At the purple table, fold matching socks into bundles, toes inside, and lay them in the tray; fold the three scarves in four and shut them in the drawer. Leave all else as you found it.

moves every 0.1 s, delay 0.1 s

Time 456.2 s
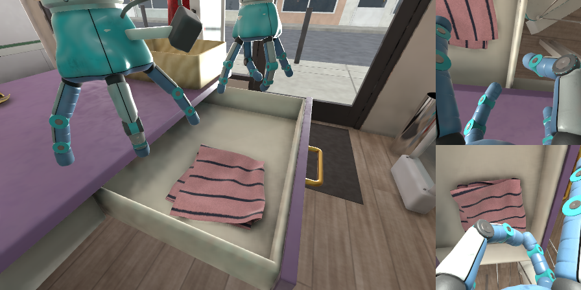C538 R517529348508599493536491407005t500512608i584500618m500530623r424500622e573455319 L472529298508599494547490412036t500529623i575500622m500480623r425500621e403485274 E485538

R498478505504517503500e506486497 L466478484503514504500
R498479505504516502500 L466478484503514503500
R498478505504516503500 L466477485503514503500e470479484
R498478504503515503500 L468479486503513503500e473470484
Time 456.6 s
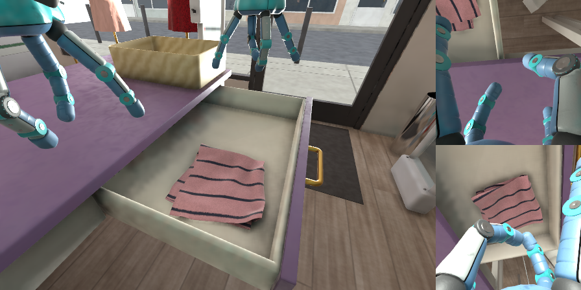C538 R516520351503600498511497401005t500512608i584500618m500530623r424500622e575449318 L456520292503600498526497404036t500529623i575500622m500480623r425500621e390479268 E485538

R499486502502509502500 L481487491502508502500e483477489
L494495496
hold
hold
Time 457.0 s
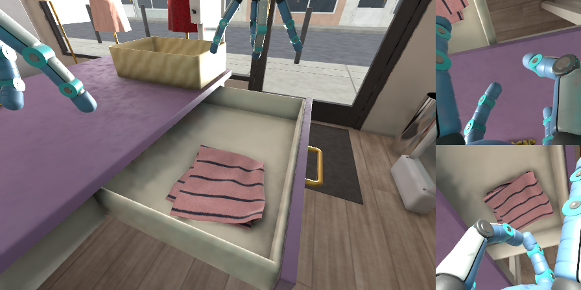C538 R515516352500600500500500400005t500512608i584500618m500530623r424500622e577446317 L449516289500600501517500401036t500529623i575500622m500480623r425500621e381470263 E485538

L483499509501501501500t500497500i516500490m500493500r483500490
L466498518502503502500
L460499521502503502500t500498500
L461499522502504502500i509500493r492500494
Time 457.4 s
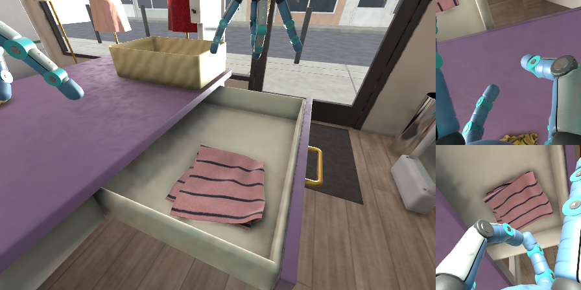C538 R515516352500600500500500400005t500512608i584500618m500530623r424500622e577446317 L440516294499600502514502401038t500527623i588500615m500475623r411500614e378469260 E485538

L461498522502504502500i506500495r494500495
L461498521503504502500
L461498521503504502500
L461498521503503502500
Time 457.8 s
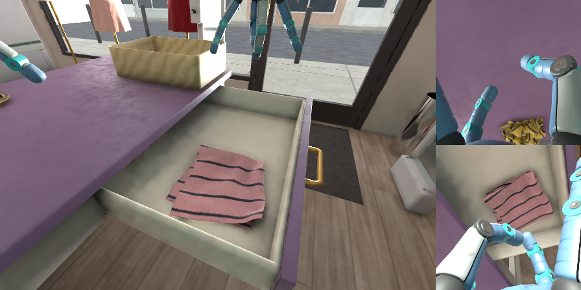C538 R515516352500600500500500400005t500512608i584500618m500530623r424500622e577446317 L422516304497600506508506400040t500527623i594500610m500473623r405500609e371468253 E485538

L461498522503503502500
L461499521503504502500
L461499521502504502500
L461498521502504502500
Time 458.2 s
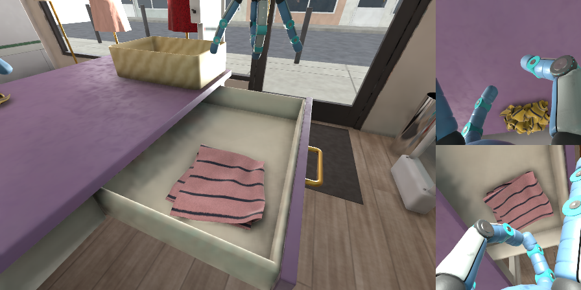C538 R515516352500600500500500400005t500512608i584500618m500530623r424500622e577446317 L404516314494599510502510401040t500527623i595500609m500473623r404500608e368467248 E485538

L461498522503504502500
L461498522503503502500
L462498521503503502500
L462498521503504502500
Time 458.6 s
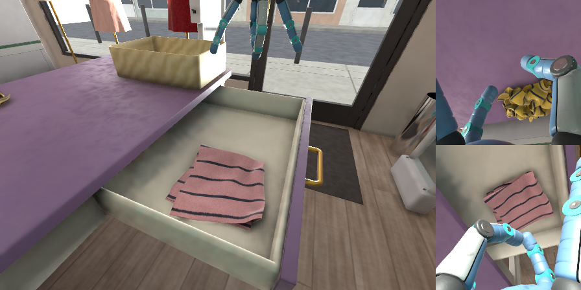C538 R515516352500600500500500400005t500512608i584500618m500530623r424500622e577446317 L387516324493599514496514401040t500527623i595500609m500473623r404500608e368467248 E485538

L461498521503504502500
L464498519503504502500
L478499512502502502500
hold
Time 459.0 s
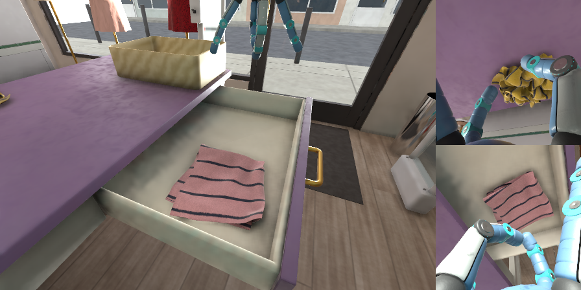C538 R515516352500600500500500400005t500512608i584500618m500530623r424500622e577446317 L370516333491598518490517402040t500527623i595500609m500473623r404500608e370467251 E485538

hold
hold
hold
hold
E508498
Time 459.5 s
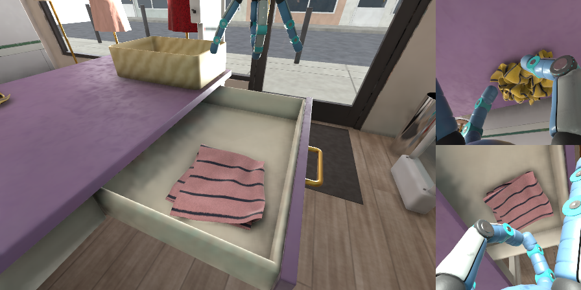C538 R515516352500600500500500400005t500512608i584500618m500530623r424500622e577446317 L370516334490598518490517402040t500527623i595500609m500473623r404500608e371467252 E485538

E530491
L500498499 E562481
E595470
E620462
